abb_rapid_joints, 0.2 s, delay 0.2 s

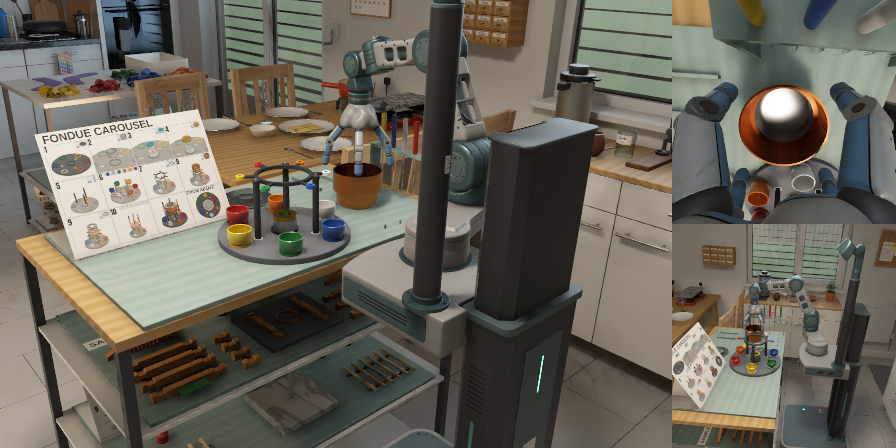R joints 73 -70 21 90 0 70 -142, 513 -184 140, 0 0 -100, -75 66 0, 158, tips 0 -88 157, 89 0 157, 0 89 158, -89 0 157. Torso joints 589. Base. Camera -762 990 673, 70 -60 -39, -65 -76 1
MoveAbsJ [73.5,-69.9,20.7,89.8,-0.2,69.6,-142.0], vmax, fine, tool0;
g_MoveTo 157.9;
Set_thumb [0.0,-88.4,157.3];
Set_index [88.5,0.0,157.5];
Set_middle [0.0,88.5,157.5];
Set_ring [-88.8,0.0,157.5];
Set_torso [588.6];
Set_base [0.0,0.0,0.0];

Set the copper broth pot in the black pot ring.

MoveAbsJ [73.9,-70.4,22.0,91.7,-0.2,66.4,-141.4], vmax, fine, tool0;
g_MoveTo 158.1;
Set_thumb [0.0,-88.4,157.4];
Set_index [88.9,0.0,157.6];
Set_middle [0.0,88.9,157.6];
Set_ring [-88.7,0.0,157.6];
